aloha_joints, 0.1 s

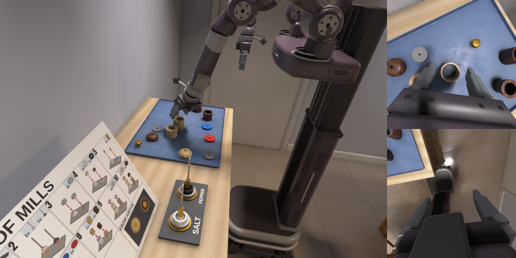R joints 7 10 46 126 -8 -2 1, 266 -212 1064, 0 0 -100, 0 -100 0, 94. L joints 6 52 56 56 104 22 34, 523 156 918, 39 -32 -86, -64 -77 0, 67. Torso joints 920. Base. Camera 347 1103 1431, 9 -85 -52, -98 -16 8
[0.101, 0.900, 0.976, 0.972, 1.817, 0.378, 0.585, 0.71, 0.119, 0.181, 0.796, 2.197, -0.144, -0.032, 0.024, 1.00, 0.920, 0.000, 0.000, 0.000]

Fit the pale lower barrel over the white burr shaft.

[0.100, 0.905, 0.975, 0.968, 1.818, 0.378, 0.585, 0.71, 0.119, 0.182, 0.795, 2.198, -0.144, -0.032, 0.024, 1.00, 0.920, 0.000, 0.000, 0.000]
